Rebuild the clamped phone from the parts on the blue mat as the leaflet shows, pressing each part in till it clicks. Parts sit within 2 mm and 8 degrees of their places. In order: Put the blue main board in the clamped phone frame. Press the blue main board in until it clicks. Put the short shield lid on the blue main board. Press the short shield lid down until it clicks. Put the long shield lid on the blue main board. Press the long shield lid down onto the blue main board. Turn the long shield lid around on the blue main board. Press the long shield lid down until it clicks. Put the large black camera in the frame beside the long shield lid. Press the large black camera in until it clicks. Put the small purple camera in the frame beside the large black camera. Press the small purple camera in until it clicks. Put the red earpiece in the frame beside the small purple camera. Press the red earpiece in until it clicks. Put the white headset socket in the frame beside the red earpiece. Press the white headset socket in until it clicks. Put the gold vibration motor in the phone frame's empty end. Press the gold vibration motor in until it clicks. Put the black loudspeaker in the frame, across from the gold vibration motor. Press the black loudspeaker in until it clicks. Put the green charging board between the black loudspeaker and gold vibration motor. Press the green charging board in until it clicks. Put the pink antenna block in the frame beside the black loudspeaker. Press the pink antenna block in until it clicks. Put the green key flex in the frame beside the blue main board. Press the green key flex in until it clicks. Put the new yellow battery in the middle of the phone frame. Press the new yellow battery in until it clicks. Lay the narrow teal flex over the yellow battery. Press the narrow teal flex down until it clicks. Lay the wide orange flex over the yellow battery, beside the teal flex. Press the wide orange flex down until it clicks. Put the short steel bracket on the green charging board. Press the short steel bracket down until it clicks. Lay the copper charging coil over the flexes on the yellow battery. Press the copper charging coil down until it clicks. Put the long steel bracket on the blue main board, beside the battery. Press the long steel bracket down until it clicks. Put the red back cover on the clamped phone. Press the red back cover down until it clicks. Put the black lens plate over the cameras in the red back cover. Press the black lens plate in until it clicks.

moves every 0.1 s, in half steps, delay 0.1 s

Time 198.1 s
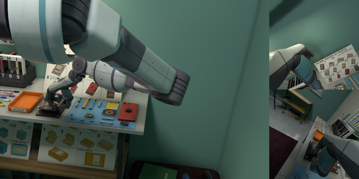C526 R421674547499600501402499520004t524540633i527575633m509554593e534605475 L411554591501600500497500400119t522514652i530370654m506370654e316555529

R504504499i499503505
R504496499i499503505
R504484501i499503504
R503480505
R501480509i500501500
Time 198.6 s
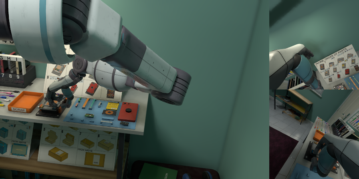C526 R421672546499600500402499520005t524540633i526578638m509554593e535604475 L411554591501600500497500400119t522514652i530370654m506370654e316555529

R500488508i500499498
hold
Ri500499498
hold
hold
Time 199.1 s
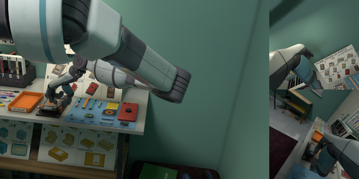C526 R422669548500600500402500519005t524540633i526577635m509554593e535603476 L411554591501600500497500400119t522514652i530370654m506370654e316555529

hold
R513500500500508500500t500497500i500502500e512492493
R526500497500518500500
R539500495500534500500t500498500
R548502494500550500500
R554502493500564500500
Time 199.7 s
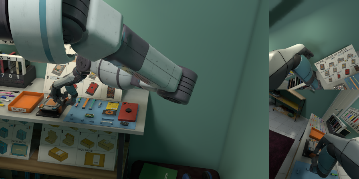C526 R428669547500600500407500538009t524537633i526579635m509554593e539601472 L411554592501600500497500400119t522514652i530370654m506370654e316555529

R557500492502574501500
R555500492502578501500
R550502492502578499500
R552502493501578498500
R552502493501578498500
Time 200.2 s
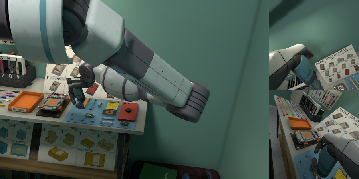C526 R444669545499600499460501591009t524537633i526579635m509554593e545609450 L411554591501600500497500400119t522514652i530370654m506370654e316555529

R555504492501576496500
R555508490501572496500
R550516492501556496500
R539524495501538496500
R521526498501522498500
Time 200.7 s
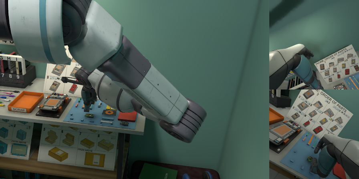C526 R457672544499600500515500599009t524537633i526579635m509554593e541618440 L411554591501600500497500400119t522514652i530370654m506370654e316555529

R509524499
R502516499499502498500
hold
R500500500501500498500
hold
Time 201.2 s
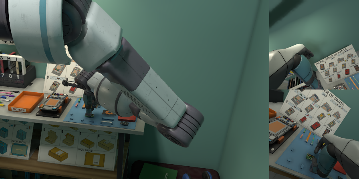C526 R459675544500600500519500598009t524537633i526579635m509554593e539620439 L411554591501600500497500400119t522514652i530370654m506370654e316555529

hold
R494508500e498500506
R489514501
R491516501
R496516501
